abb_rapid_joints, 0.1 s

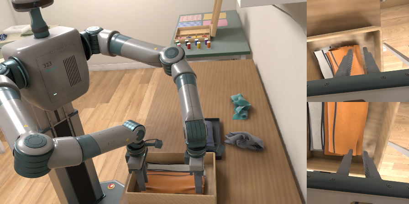R joints 79 19 -106 101 76 -73 55, 539 -33 51, 0 0 -100, 50 -87 0, 32. L joints 84 10 -114 59 98 -65 78, 727 76 50, 0 0 -100, 50 -87 0, 32. Torso joints 786. Base. Camera 1180 -570 895, -60 62 -50, 76 63 -13
T_ROB_R: MoveAbsJ [79.3,19.1,-105.7,101.0,75.7,-73.3,55.4], vmax, fine, tool0;
T_ROB_R: g_MoveTo 31.6;
T_ROB_L: MoveAbsJ [84.5,10.3,-114.3,59.5,98.5,-65.3,78.4], vmax, fine, tool0;
T_ROB_L: g_MoveTo 31.8;
Set_torso [786.4];
Set_base [0.0,0.0,0.0];

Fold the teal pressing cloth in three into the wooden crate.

T_ROB_R: MoveAbsJ [81.9,19.3,-105.2,102.9,78.1,-74.5,56.2], vmax, fine, tool0;
T_ROB_L: MoveAbsJ [87.0,11.6,-113.8,62.5,99.0,-66.8,79.5], vmax, fine, tool0;
Set_base [-0.1,0.2,0.0];
